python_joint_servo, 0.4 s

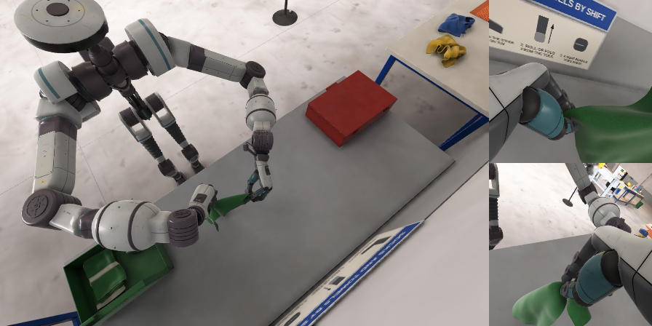R joints 110 26 -85 76 127 -85 -77, 716 15 1121, -3 4 -100, -60 80 5, 0, tips 23 43 153, 30 64 155, 6 60 153. L joints 55 52 -38 105 69 -40 55, 764 170 1010, 7 -78 -62, -100 -9 -1, 0, tips 19 -47 154, 30 -63 155, 6 -62 154. Torso joints 499. Base. Camera 1030 34 1988, -38 20 -90, 59 80 -7
right.servo_j([1.917, 0.448, -1.486, 1.320, 2.220, -1.489, -1.350])
right.gripper.move(0.000)
right.move_thumb(0.023, 0.043, 0.153)
right.move_index(0.030, 0.064, 0.155)
right.move_middle(0.006, 0.060, 0.153)
left.servo_j([0.968, 0.901, -0.660, 1.825, 1.203, -0.704, 0.968])
left.gripper.move(0.000)
left.move_thumb(0.019, -0.047, 0.154)
left.move_index(0.030, -0.063, 0.155)
left.move_middle(0.006, -0.062, 0.154)
torso.move(0.499)
base.move(0.000, 0.000, 0.000)

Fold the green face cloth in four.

right.servo_j([1.895, 0.511, -1.491, 1.376, 2.182, -1.340, -1.195])
right.move_thumb(0.025, 0.077, 0.140)
right.move_index(0.028, 0.040, 0.144)
right.move_middle(0.007, 0.051, 0.148)
left.servo_j([1.111, 0.914, -0.693, 1.840, 1.155, -0.912, 0.975])
left.move_thumb(0.025, -0.082, 0.139)
left.move_index(0.028, -0.039, 0.144)
left.move_middle(0.007, -0.053, 0.149)
